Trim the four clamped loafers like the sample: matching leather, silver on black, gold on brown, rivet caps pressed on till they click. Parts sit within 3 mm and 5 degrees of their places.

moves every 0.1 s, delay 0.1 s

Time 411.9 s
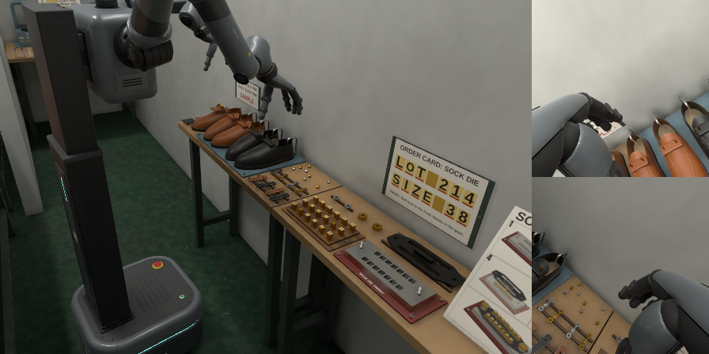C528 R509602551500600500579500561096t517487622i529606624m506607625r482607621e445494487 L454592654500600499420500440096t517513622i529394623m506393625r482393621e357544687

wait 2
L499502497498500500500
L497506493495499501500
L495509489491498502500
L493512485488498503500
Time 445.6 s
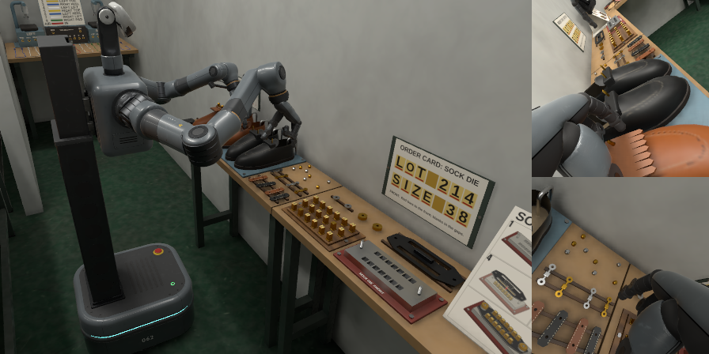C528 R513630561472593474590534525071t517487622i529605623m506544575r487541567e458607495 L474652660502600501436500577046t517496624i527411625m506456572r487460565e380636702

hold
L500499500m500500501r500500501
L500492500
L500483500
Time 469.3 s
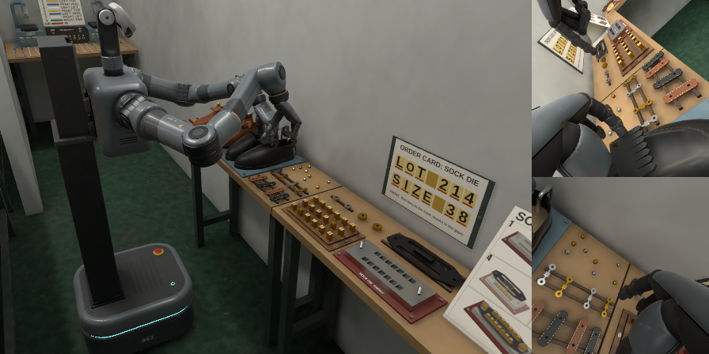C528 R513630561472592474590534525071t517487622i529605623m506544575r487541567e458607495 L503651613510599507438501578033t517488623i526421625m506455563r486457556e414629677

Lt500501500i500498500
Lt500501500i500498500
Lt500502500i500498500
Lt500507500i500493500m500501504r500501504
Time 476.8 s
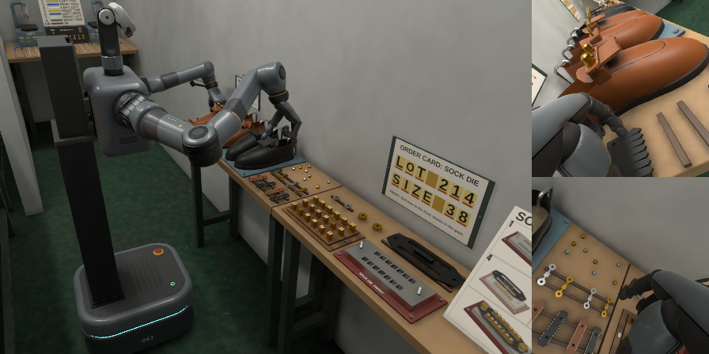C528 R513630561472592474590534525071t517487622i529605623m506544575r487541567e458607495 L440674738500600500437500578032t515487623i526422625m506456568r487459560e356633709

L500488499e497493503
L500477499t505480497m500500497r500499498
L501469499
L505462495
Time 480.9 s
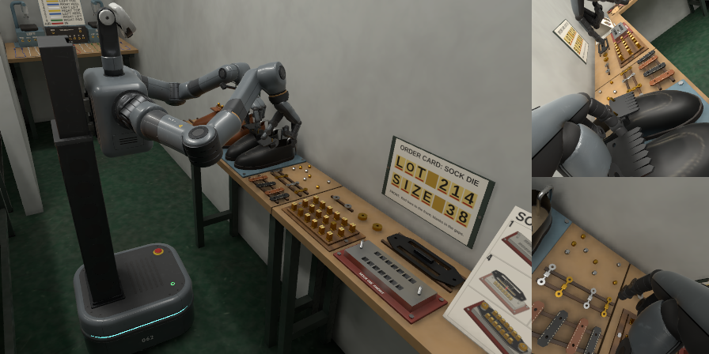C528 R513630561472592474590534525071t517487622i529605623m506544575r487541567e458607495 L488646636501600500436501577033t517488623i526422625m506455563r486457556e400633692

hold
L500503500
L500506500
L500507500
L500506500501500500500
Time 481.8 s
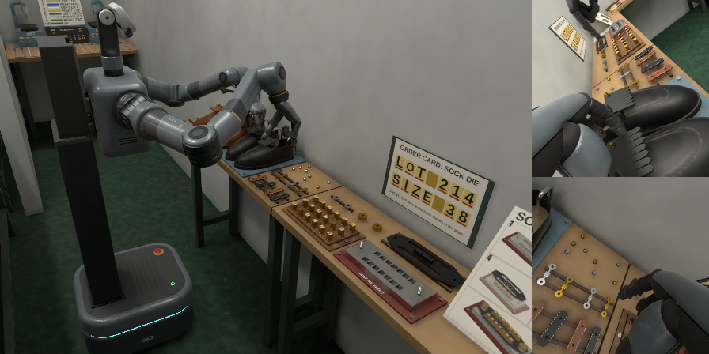C528 R513630561472592474590534525071t517487622i529605623m506544575r487541567e458607495 L489651636501600500436501577033t517488623i526422625m506455563r486457556e399635691

L500504500
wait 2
L500501501t503484498i499516497
Lt501495500i500505500
Lt500501500i500499500
L500501500t500501500i500499500
Lt500501500i500498500
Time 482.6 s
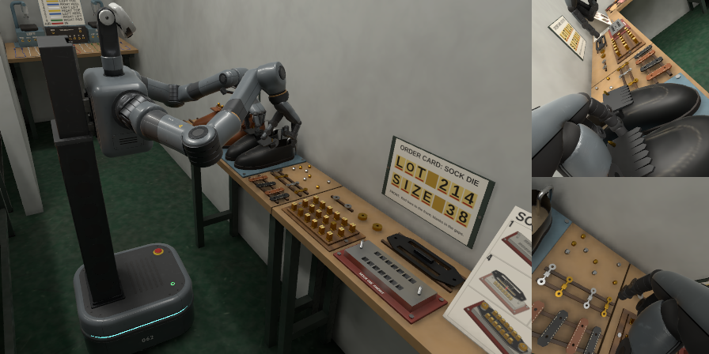C528 R513630561472593474590534525071t517487622i529605623m506544575r487541567e458607495 L488651636502600500436501577035t517489624i526421625m506455563r486457556e399635691

L500499500t500502500i500498500
L500492500t500505500i501494500m500500502r500501502
L500483500t500507500i501491500m500500506r500501505
L499472500t500504500i501494500r500503506
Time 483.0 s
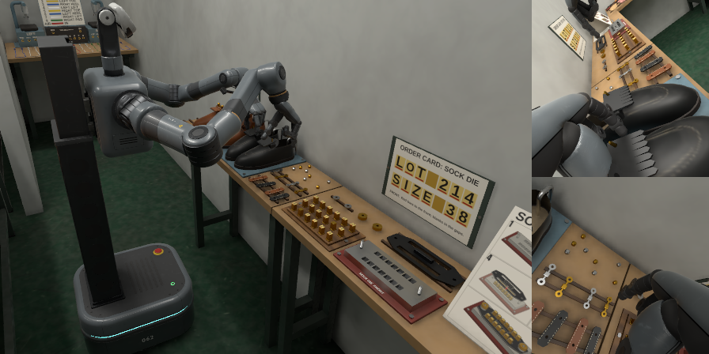C528 R513630561472592474590534525071t517487622i529605623m506544575r487541567e458607495 L489649636501600500436501577041t517493624i527416625m506455564r487458557e400634691

L499463501500500499500i500498500m500500506r500502506
L497455506m500500505r500501505
L493452512501500499500m500501505r500500504
L486458523501500498500
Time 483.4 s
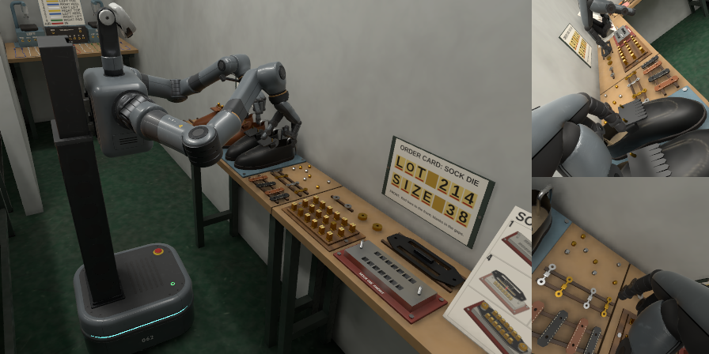C528 R513630561472592474590534525071t517487622i529605623m506544575r487541567e458607495 L488635637502600501436501577046t517496623i527412625m506456571r487460564e402628692

L480468534501500498500
L475485543501499499500
L473501547501499499500
L474513548501500499500
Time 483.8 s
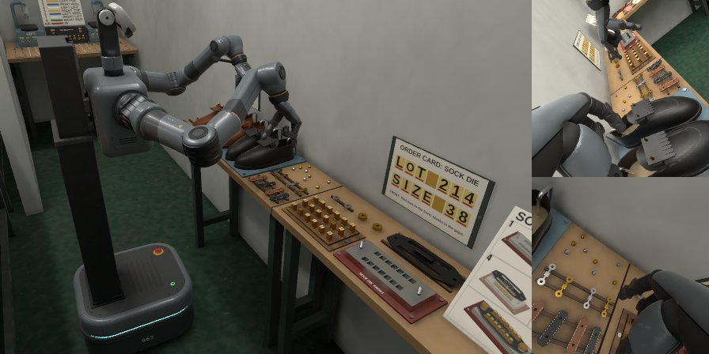C528 R513630561472593474590534526071t517487622i529605623m506544575r487541567e458607495 L479622653506600503435502576045t517496623i527412625m506457574r487460566e392625701

L475518548502500499500
L477521547502500498500
L478521548502499498500
L480521549502499499500
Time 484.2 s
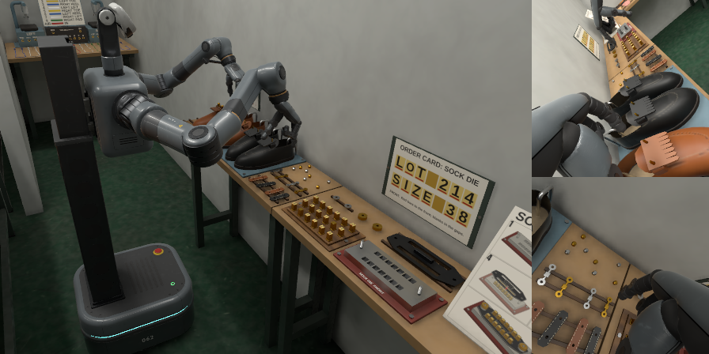C528 R513630561472593474590534526071t517487622i529605623m506544575r487541567e458607495 L468630673509599505435502576045t517496623i527412625m506457574r487460566e375631707

L482521549502500499500
L485521550502500499500
L487520550502499499500
L489519551502499498500
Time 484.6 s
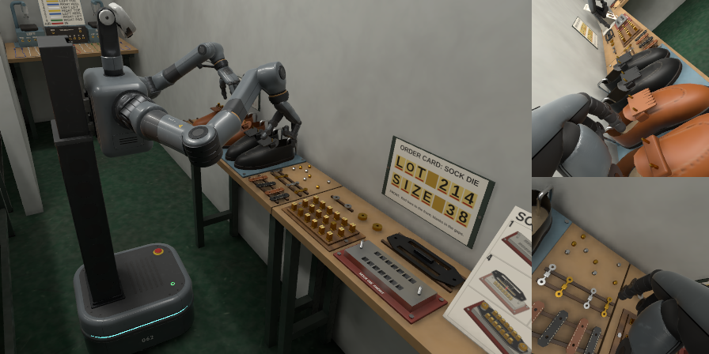C528 R513630561472593474590534526071t517487622i529605623m506544575r487541567e458607495 L461637692511599506435502576045t517496623i527412625m506457574r487460566e365633709

L490519552
L492519552501500499500
L493519552502500498500
L494519552502499498500
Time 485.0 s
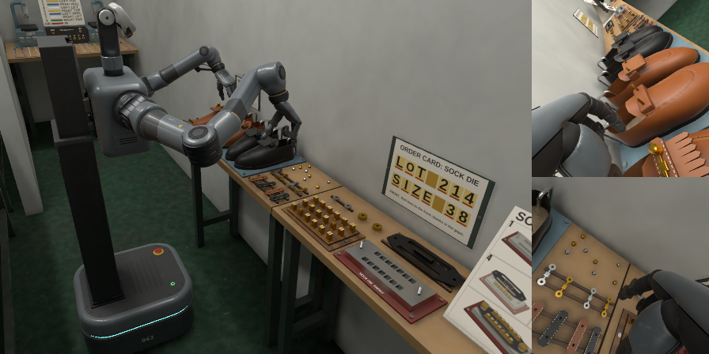C528 R513630561472593474590534526071t517487622i529605623m506544575r487541567e458607495 L456647717514599508434503575045t517496623i527412625m506457574r487460566e358633709

L494519551502499499500
L495520549502499499500
L496522545502499499500
L497525533502500499500
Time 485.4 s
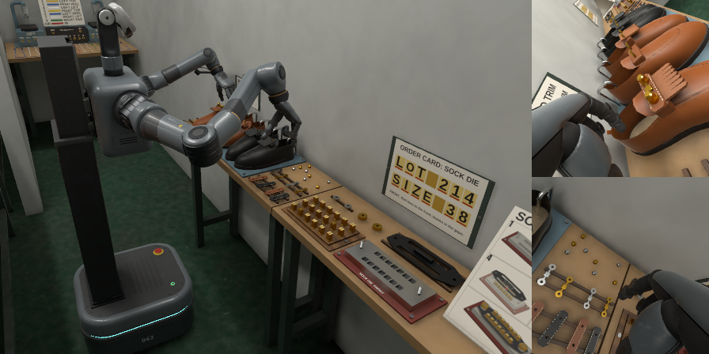C528 R513630561473593474590534526071t517487622i529605623m506544575r487541567e458607495 L454655739516598510434503575045t517496623i527412625m506457574r487460566e362631710

L498527520502500499500
L499524509
L499518503
L500509501
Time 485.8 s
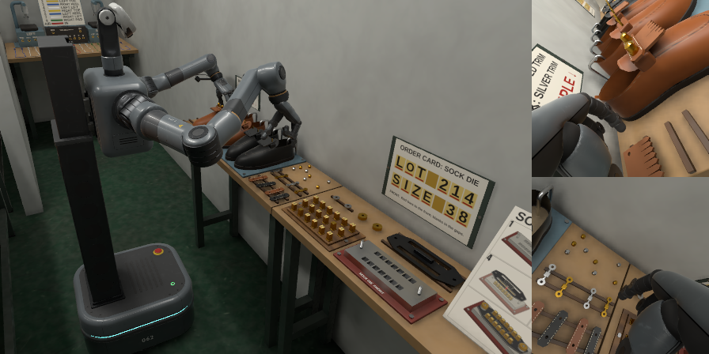C528 R513630561472593474590534525071t517487622i529605623m506544575r487541567e458607495 L453665747517598511434503575045t517496623i527412625m506457574r487460566e363633709

L500503500
hold
hold
L503504499
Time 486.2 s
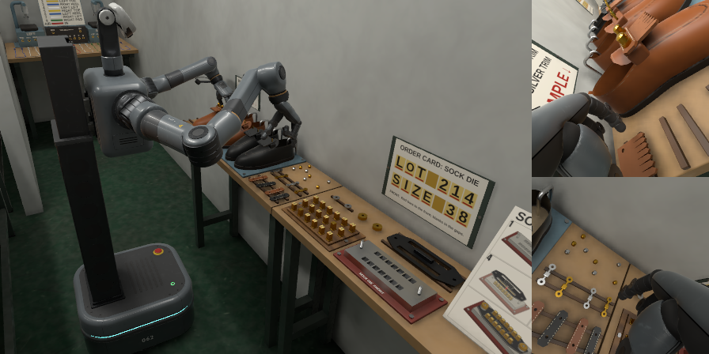C528 R513630561472592474590534525071t517487622i529605623m506544575r487541567e458607495 L453667747517598511434503575045t517496623i527412625m506457574r487460566e363634709

L506509499
L506512499
L504512499
L502510500
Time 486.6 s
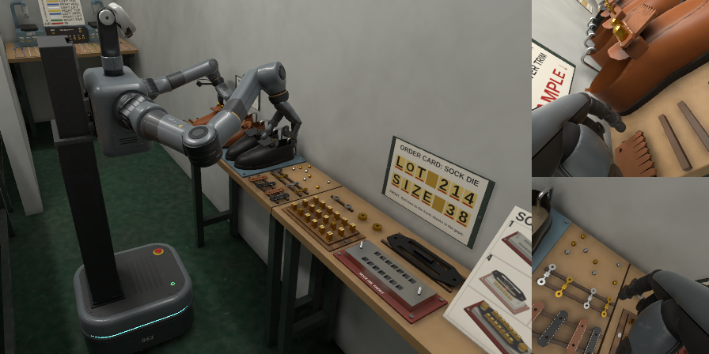C528 R513630561472592474590534525071t517487622i529605623m506544575r487541567e458607495 L455671747517598511434503575045t517496623i527412625m506457574r487460566e365635708

L500507500
L500504500
hold
hold
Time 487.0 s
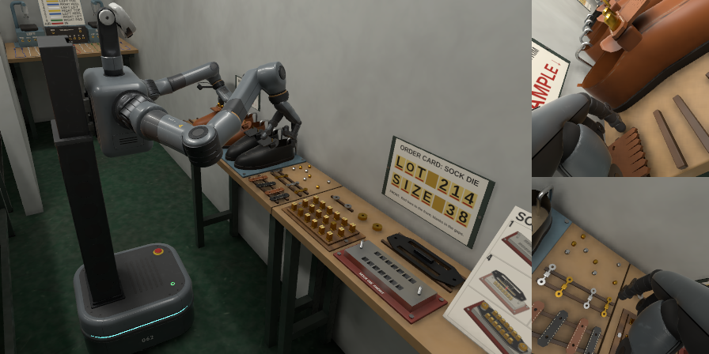C528 R513630561472593474590534525071t517487622i529605623m506544575r487541567e458607495 L455674747517598511434503575045t517496623i527412625m506457574r487460566e365636707

Lt500498500i500502500
Lt500496500i500504500
Lt500496500
Lt500496500i500505500
Lt500497500i500505500
Lt500497500
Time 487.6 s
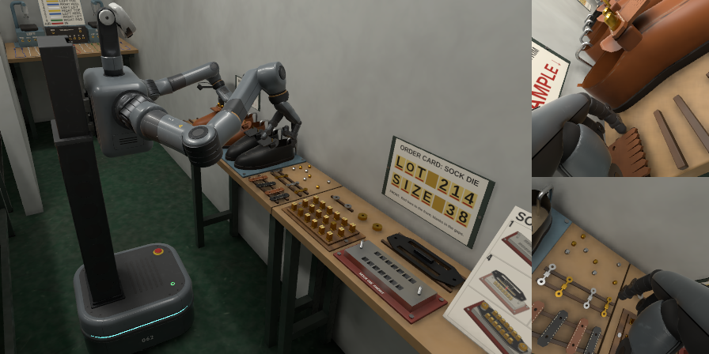C528 R513630561472593474590534525071t517487622i529605623m506544575r487541567e458607495 L455674747517598511434503575039t517491623i527416625m506457574r487460566e365636707

Lt500497500i500505500
Lt500497500i500505500
Lt500497500
Lt500501500i500501500
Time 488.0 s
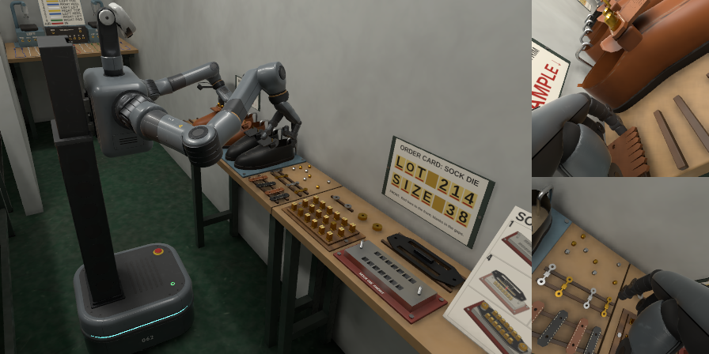C528 R513630561472593474590534525071t517487622i529605623m506544575r487541567e458607495 L455674747517598511434503575035t517489624i527419625m506457574r487460566e365636707

Lt500494500i499508499m500500499r500499499
Lt501486499i499515498m500500497r500500497
Lt501480498i498519497
Lt502481498m500500497r500500497
Lt503480497i498521496m500500497r500500497
Lt504480497m500500497r500500497
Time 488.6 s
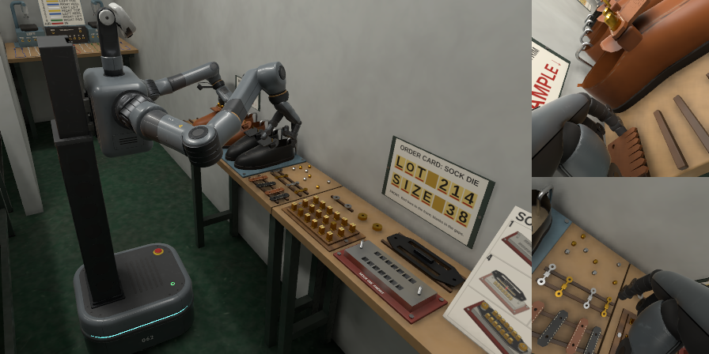C528 R513630561472593474590534525071t517487622i529605623m506544575r487541567e458607495 L455674747517598511434503575032t515487624i526421625m506456571r487460563e365636707

Lm500500497r500500497
L500499500m500500497r500500497
L500492500
L500482500m500500497r500499498
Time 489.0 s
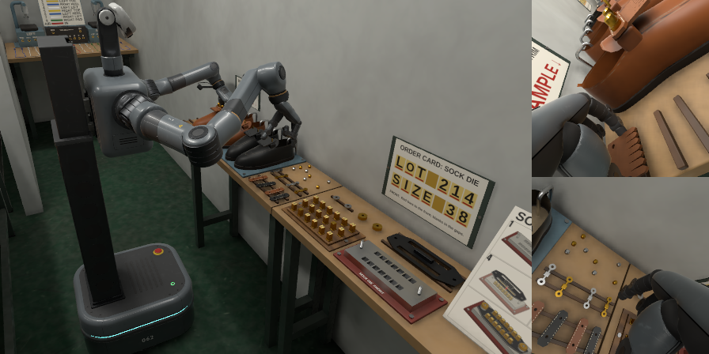C528 R513630561472592474590534525071t517487622i529605623m506544575r487541567e458607495 L455674747517598511434503575032t515487624i526421625m506456567r487460559e365635708

L500471499
L499463497500500499500
L496456491m500499498r500499499e491486507
L493454483
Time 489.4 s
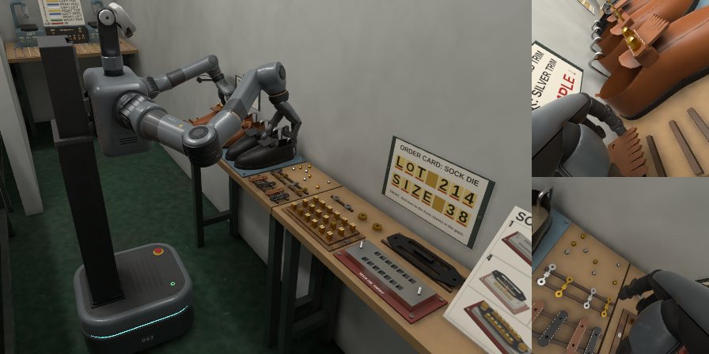C528 R513630561472592474590534525071t517487622i529605623m506544575r487541567e458607495 L455660746518598512434503575032t515487624i526421625m506456565r487459557e363631710

L489458471
L486467461
L483478454
L483488450499501500500
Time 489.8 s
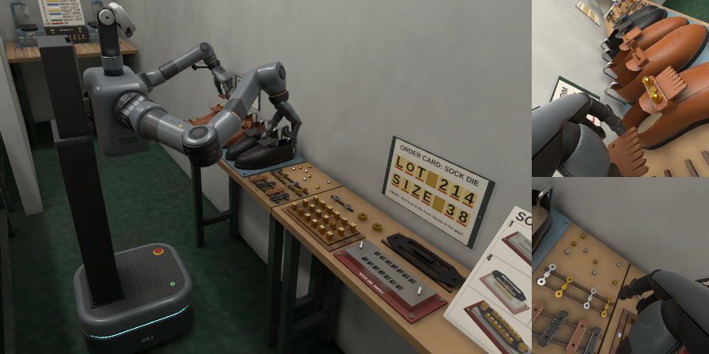C528 R513630561472592474590534525071t517487622i529605623m506544575r487541567e458607495 L451645735518598512434503575032t515487624i526421625m506455563r487458557e356630711

L487493446
L494494445
L508494448
L522494452
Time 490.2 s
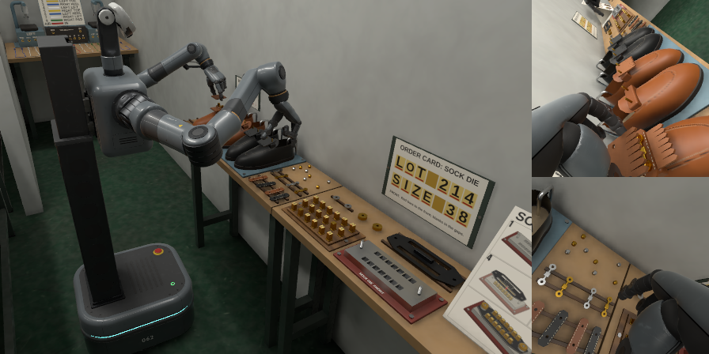C528 R513630561472592474590534525071t517487622i529605623m506544575r487541567e458607495 L446641709518598512434503575032t515487624i526421625m506455563r487458557e347633709

L534494461
L540496469
L538499476
L531502482t505480497r500499500
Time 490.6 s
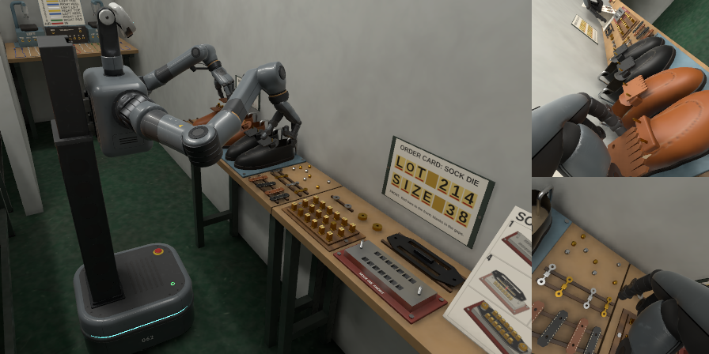C528 R513630561472592474590534525071t517487622i529605623m506544575r487541567e458607495 L461639693517598512434502575032t515487624i526421625m506455563r487458557e362632709

L519508490
L508512496
L502509499
L500503500
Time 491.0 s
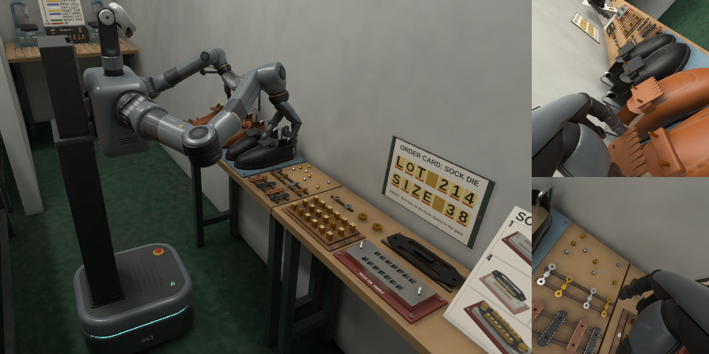C528 R513630561472592474590534525071t517487622i529605623m506544575r487541567e458607495 L468642690517598512434503575032t517487624i526421625m506455563r486457557e366633708

hold
hold
L495501497500501499500
L491502493
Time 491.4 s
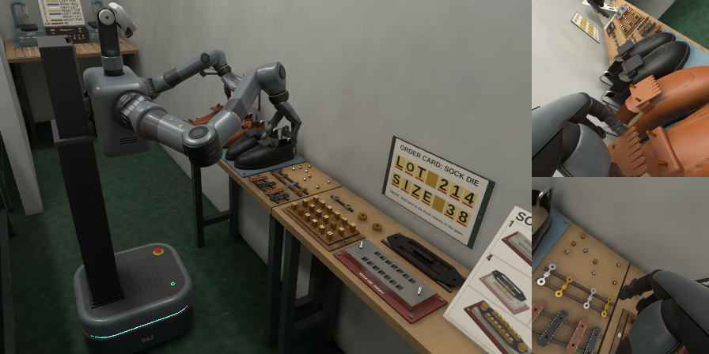C528 R513630561472592474590534525071t517487622i529605623m506544575r487541567e458607495 L468642689518598512434503575032t517487624i526421625m506455563r486457557e365634708

L487502490500502500500
L486503489501502500500
L486504489501502500500
L488504491500502500500
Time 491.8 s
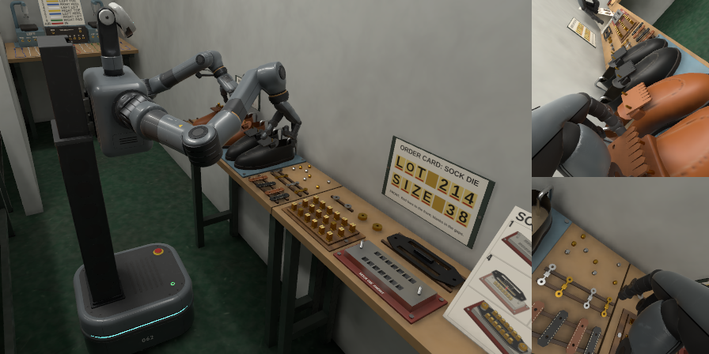C528 R513630561472592474590534525071t517487622i529605623m506544575r487541567e458607495 L462644685519597512436503577032t517487624i526421625m506455563r486457557e360636708

L492506494
L496507496
L498505499
hold
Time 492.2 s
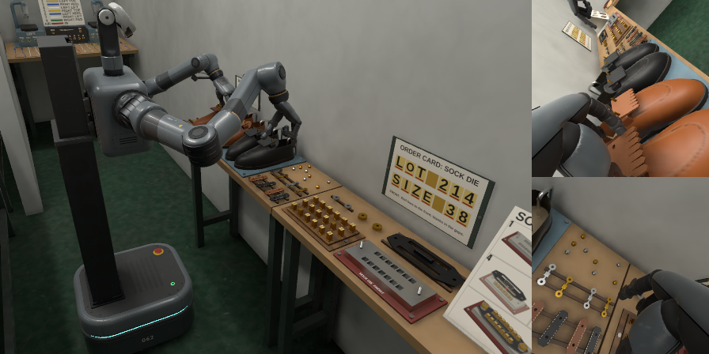C528 R513630561472592474590534525071t517487622i529605623m506544575r487541567e458607495 L459646683520597512437503578032t517487624i526421625m506455563r486457557e357637708

L500500500
Lt502480497
hold
L500503500
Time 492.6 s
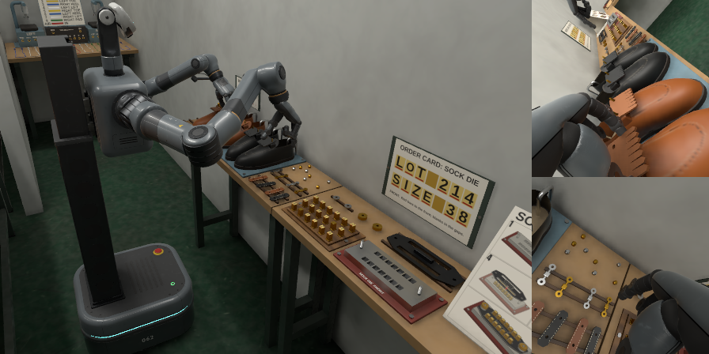C528 R513630561472592474590534526071t517487622i529605623m506544575r487541567e458607495 L459646683519597511437503578032t516487624i526421625m506455563r486457557e357637708

L500505500
L500506500
L500506500
L500507500
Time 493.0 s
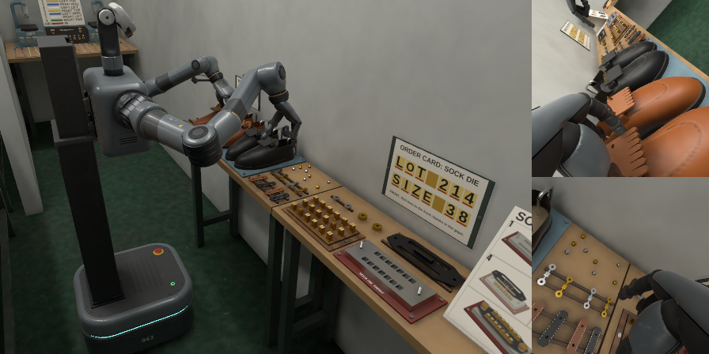C528 R513630561472593474590534525071t517487622i529605623m506544575r487541567e458607495 L459649683519597511437503578032t516487624i526421625m506455563r486457557e357638707

L500507500
L500507501
L500506500
L500503500
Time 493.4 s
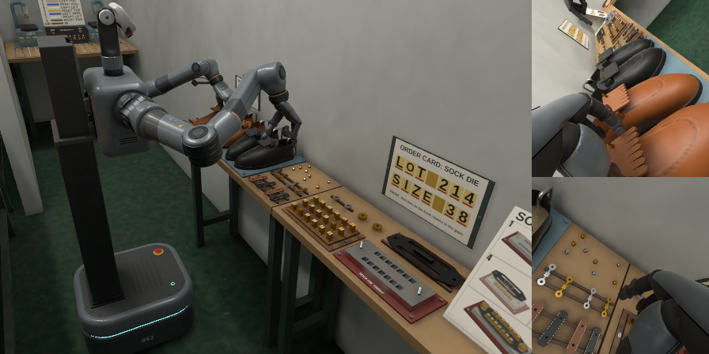C528 R513630561472592474590534525071t517487622i529605623m506544575r487541567e458607495 L459652683519597511437503578032t516487624i526421625m506455563r486457557e356639707

L500501500
hold
hold
R496506503t500503501i499492502e497494496 Lt503485498i499516497
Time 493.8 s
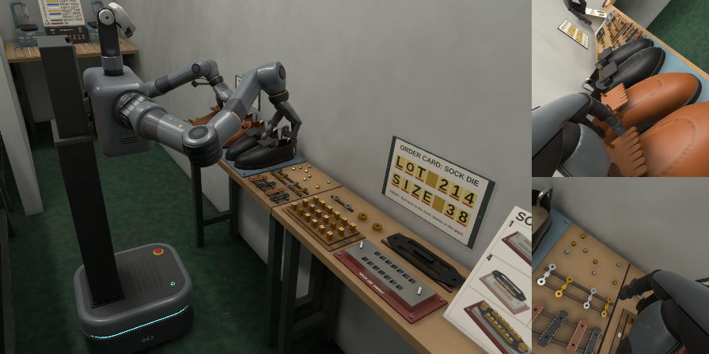C528 R513630561472593474590534525071t517487622i529605623m506544575r487541567e458607495 L459652683519597511437503578032t516487624i526421625m506455563r486457557e355639707

R491513507501500499500t500505501e493490492 Lt501495500i500505500
R486520510503500496500t500505501i499493501 Lt500501500i500499500
R483526512506499494500t500503501 Lt500501500
R478533515508499492500t500504501i500499500e480508483 Lt500501500i500498500e500500499
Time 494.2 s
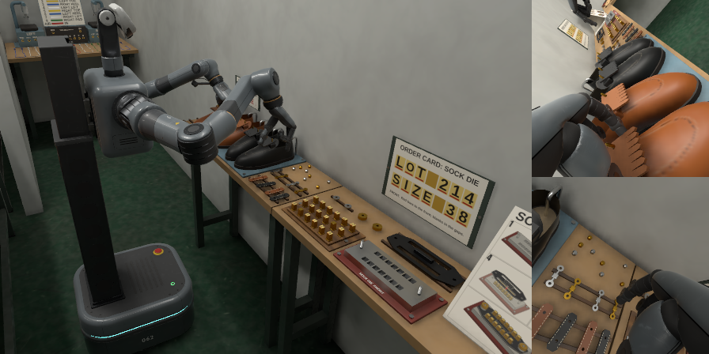C528 R508638565477595478592528527061t517492623i528596625m506544575r487541567e454605490 L459652683519597511437503578035t516489624i527419625m506455563r486457557e356639707

R476537517510499490500t500509502i500495501m500500499r500500499e478513483 L500499500t500502500i500498500e500500499
R476540517511499489500t500503500i500501500m500501500r500499500e476515483 L500492500t500505500i500495500m500500502r500501501e501495502
R478540515510499489500t500503501i500496501m500500499 L499484500t501506500i501493500m500500506r500501505e504492504
R483537510509499491500t500507501i500491500m500500497r500500498 L497474501500500501500m500502507r500503506
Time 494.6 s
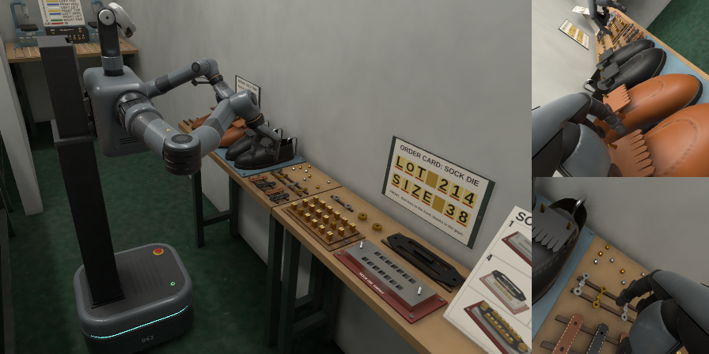C528 R500653572491599490594512531055t517498624i528595626m506544575r487540567e447609485 L459650683519597511437503578040t516492624i527416625m506455564r487458557e356638707

R489532506507499493500t500514502i499485501r500500497 L492470503499500502500i500498500m500501507r500502507
R495525502505499495500t500516501i499485500m500500497r500500497 L479471507498500503500t500501500m500500506r500501505
R498518500503500497500t500492498i501511499m500500503r500500502 L466476512498500504500
R499510500 L457486517497500505500r500500502
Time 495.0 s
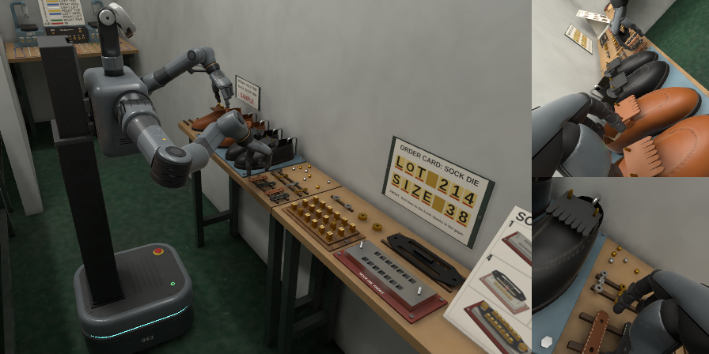C528 R496666574501600500594499533037t517510626i527582626m506544572r487540564e439617481 L451637686516598510437502578045t517496624i527412625m506456574r487460566e353633710

L454495521497500506500m500500501r500500501
L455500528497500507500
L459500533496500507500
L466499537496500506500
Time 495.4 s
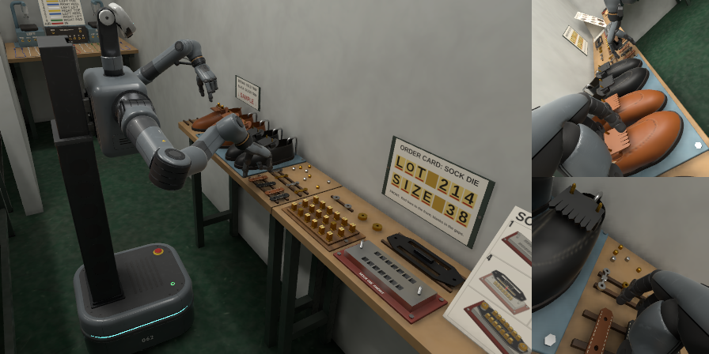C528 R496667574501600500595499533057t517496624i528596625m506544575r487540567e439617481 L431635696508600505437501578045t517496624i527412625m506456575r487460566e339632708

L473499539497500505500
L480500537498500505500
L486501532499500504500e495488503
L490500525499500503500e493482504
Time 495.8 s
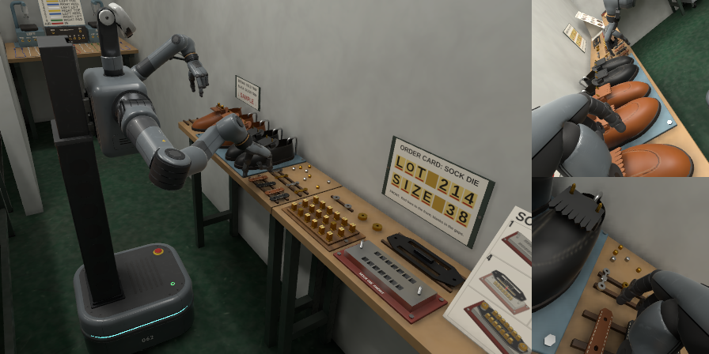C528 R496667574501600500595499532057t517496624i528596625m506544575r487540567e439617481 L422635711502600501437501578045t517496624i527412625m506456575r487460566e335629708

L493500517e495486503
L497500509500500501500
L499500503
hold
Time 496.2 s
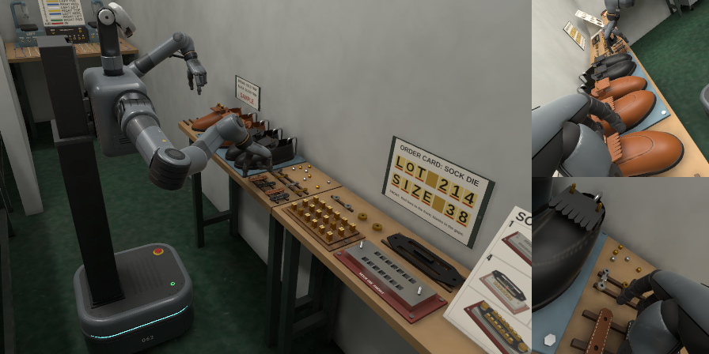C528 R496667574501600500595499532057t517496624i528596625m506544575r487540567e439617481 L420635716500600500437500578045t517496624i527412625m506456575r487460566e334626709

hold
R501504502
R501509504
R501511504
R500511503
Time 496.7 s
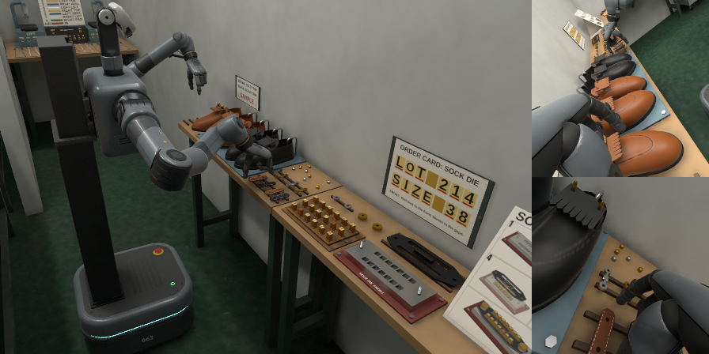C528 R496670576501600500595499532057t517496624i528596625m506544575r487540567e440620482 L420635716500600500437500578045t517496624i527412625m506456575r487460566e333626709

R500510502
R500507500
R500504500
hold
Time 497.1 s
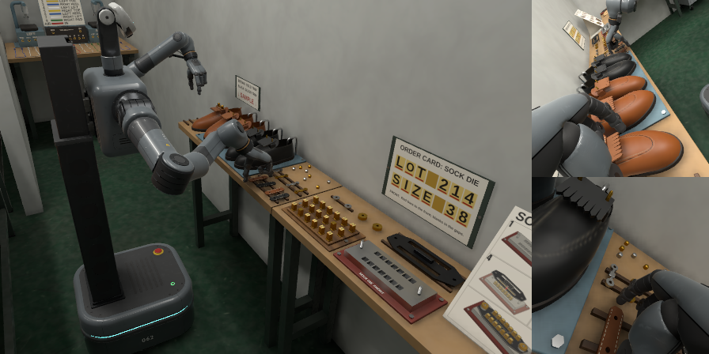C528 R496673576501600500595499532057t517496624i528596625m506544575r487540567e440622482 L420635716500600500437500578045t517496624i527412625m506456575r487460566e333626709

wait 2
Rt500505500i500496500
hold
Ri500496500
Rt500504500i500496500
Rt500504500i500496500
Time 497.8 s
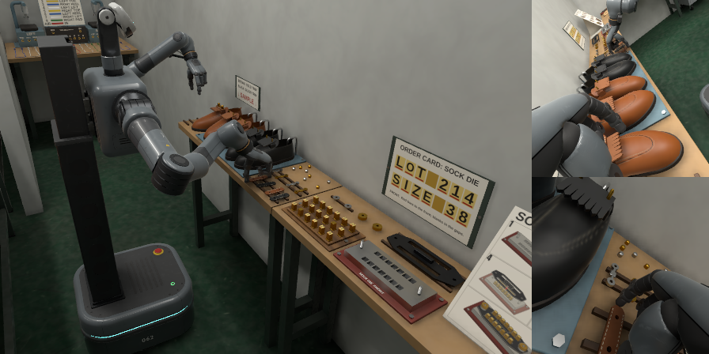C528 R496673576501600500595499532050t517501624i528592625m506544575r487540567e440622482 L420635716500600500437500578045t517496624i527412625m506456575r487460566e333626709

Rt500504500i500496500
Rt500502500i500498500
Rt500508500i499492500m500500498r500500498
Rt500515500i499486500m500500497r500500497
Rt501516500i499484500
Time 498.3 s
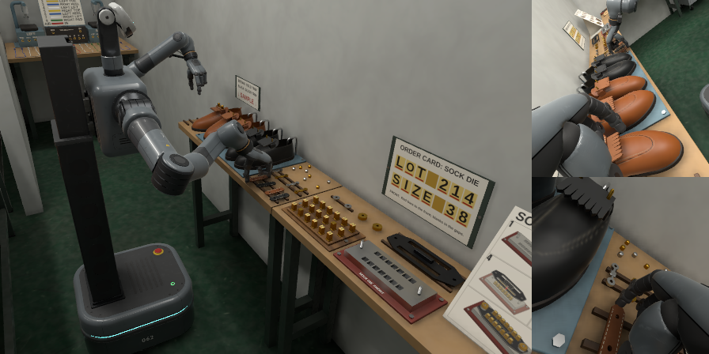C528 R496673576501600500595499532047t517503624i527590625m506544575r487540566e440622482 L420635716500600500437500578045t517496624i527412625m506456575r487460566e333626709

Rt502517500i499483500m500500497r500500497
Rm500500497r500500497
Rm500500497r500500497
Rm500500497r500500497
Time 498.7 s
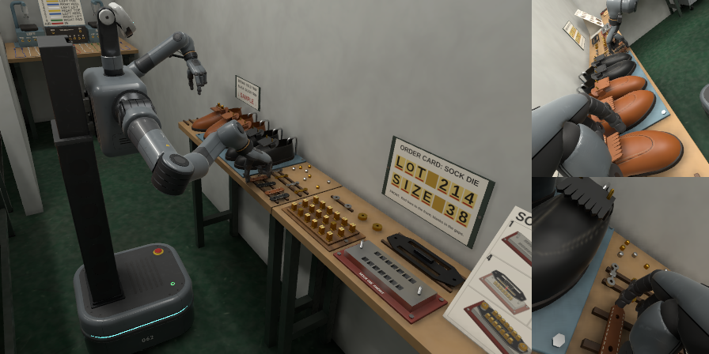C528 R496673576501600500595499532045t516504624i527589625m506544571r487540562e440622482 L420635716500600500437500578045t517496624i527412625m506456575r487460566e333626709

hold
R500495500m500500497r500501497
R500488500
R500479500500498500500t503517500m500500497r500501498
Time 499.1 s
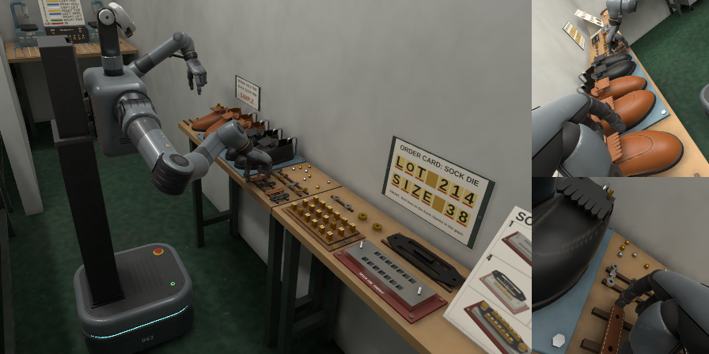C528 R496672576501600500595499532045t516505624i527589625m506544567r487541559e440621482 L420635716500600500437500578045t517496624i527412625m506456575r487460566e333626709

R499470501500495500500e500487497
R499468505500493500500e497524504
R498473507500493500500m500501499r500501499e495564519
R498478508500493500500e497571530
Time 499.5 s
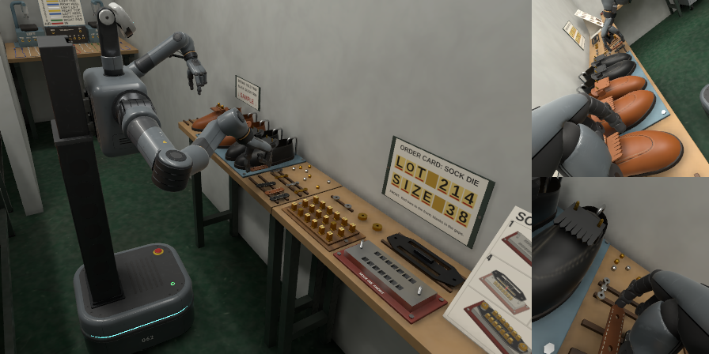C528 R496660577501600501592499540045t516505624i527589625m506544564r487541557e439631485 L420635716500600500437500578045t517496624i527412625m506456575r487460566e333626709

R498479509500492500500e503552532
R497477513499491500500e512529529
R494473525499488500500e525508526
R491473537500484500500
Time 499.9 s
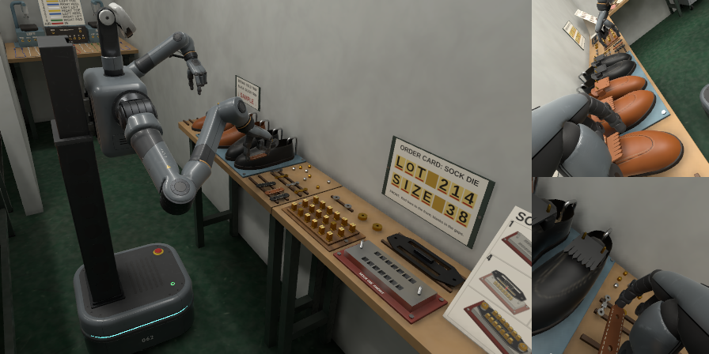C528 R495650582501600501586499551046t516505624i527589625m506545564r486542556e444645497 L420634716500600500437500578045t517496624i527412625m506456575r487460566e333626709

R490479544500482500500
R489487546500482500500
R489493547500482500500
R489496546501482501500
